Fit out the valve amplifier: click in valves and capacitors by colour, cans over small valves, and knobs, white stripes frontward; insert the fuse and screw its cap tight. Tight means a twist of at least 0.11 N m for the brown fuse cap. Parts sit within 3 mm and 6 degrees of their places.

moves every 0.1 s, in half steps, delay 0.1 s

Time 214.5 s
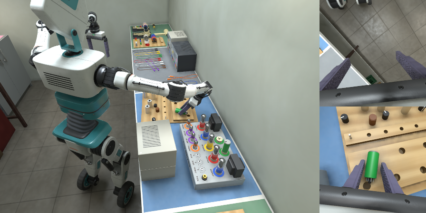C540 R534720497453587518535499594045e518634434 L387662594500600500407500537128e316602572

R502500500493500481500
R500500500493500481500
R500500500493500481500
R502498500493500481500
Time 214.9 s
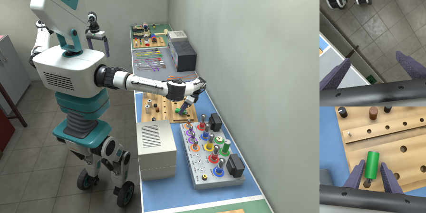C540 R534720497467593513535500594045e517630431 L387662594500600500407500537128e316602572

R502498500494500483500
R501500498492500483500
R500500498492500483500
R500500500494500483500
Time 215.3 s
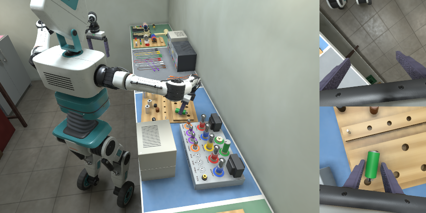C540 R534720496480598507535500594045e517628428 L387662594500600500407500537128e316602572

R500500500494500485500
R500500498494500485500
R501502498494500483500
R502500500494500483500
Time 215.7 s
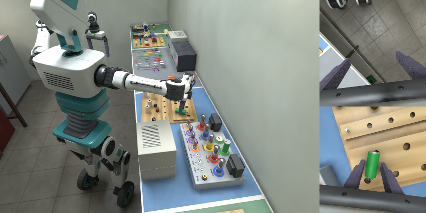C540 R534720496492600503535500594045e516627428 L387662594500600500407500537128e316602572

R500500500494500485500
R500500500494500485500
R500500500492500485500
R502500500494500485500
